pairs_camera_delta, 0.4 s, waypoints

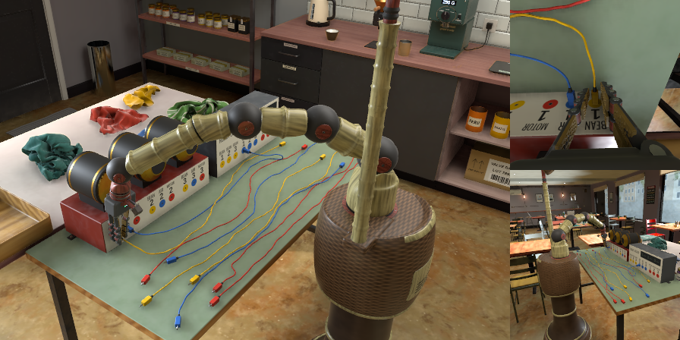R -458 221 1696, -16 79 59, -56 42 -71, 25. Base. Camera 1135, 1 -86 -51

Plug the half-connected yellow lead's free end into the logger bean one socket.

position x=+14 y=-15 z=-14 rotation rx=+0.0 ry=+0.0 rz=+0.0 | base forward=+0 left=+0 turn_left=+0.0
